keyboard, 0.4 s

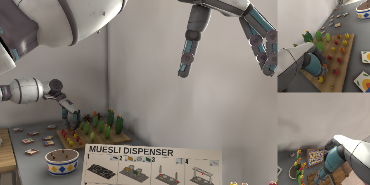R 153 68 551, 10 99 -3, 95 -10 -28, 119, tips 21 -14 152, 30 130 154, 6 130 155. L -387 577 1729, 0 100 0, -95 0 30, 10, tips 22 -43 153, 34 -73 154, 9 -74 155. Camera 629, 0 21 98, 100 -1 0

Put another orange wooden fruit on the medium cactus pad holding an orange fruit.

L> d35 r55 w22 i1 q8 x10 thumb 0 1 0
